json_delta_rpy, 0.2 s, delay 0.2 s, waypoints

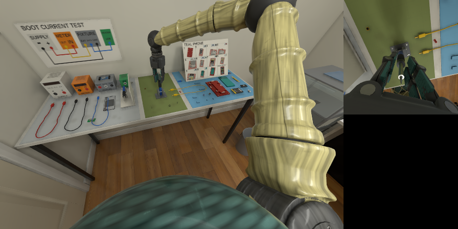R 846 -171 945, -1 -1 -100, -55 -83 1, 29. Base. Camera 126 -25 1371, 65 -21 -73, -31 -95 0

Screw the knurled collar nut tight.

{"arm": {"position": {"x": 0.4, "y": 0.4, "z": 0.3}, "rotation": {"roll": 0.4, "pitch": -0.3, "yaw": 50.4}}, "base": {"forward": -0.5, "left": 0.0, "turn_left": 0.0}}
